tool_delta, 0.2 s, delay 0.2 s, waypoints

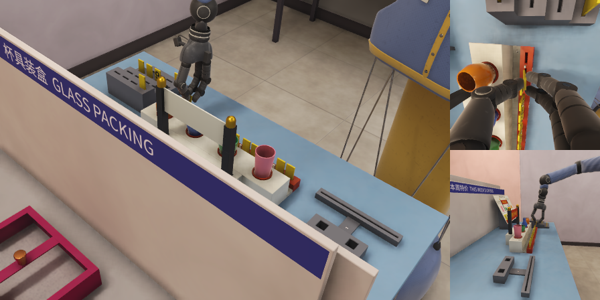R -60 840 1222, -13 98 -15, 64 20 74, 0, tips 0 -12 176, 15 10 178, -15 11 178. Base. Camera 942, 4 65 76, 100 -6 0

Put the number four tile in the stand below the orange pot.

R499504516500501507500t500506498i500495498m500495498 B500501500
